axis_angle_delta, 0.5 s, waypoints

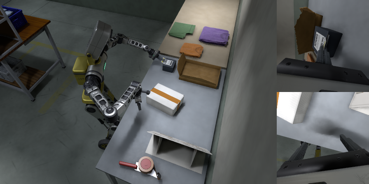R 383 -203 187, 7 1 -100, 17 -98 0, 110. L 594 411 90, 81 -30 -50, -47 17 -87, 0. Base. Camera 473 -1087 1411, -6 63 -77, 100 5 -4

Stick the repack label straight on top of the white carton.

left position: -2.0 0.5 6.2; rotation: 0.70 0.05 0.71 0.2
base: 0.0 0.0 0.0
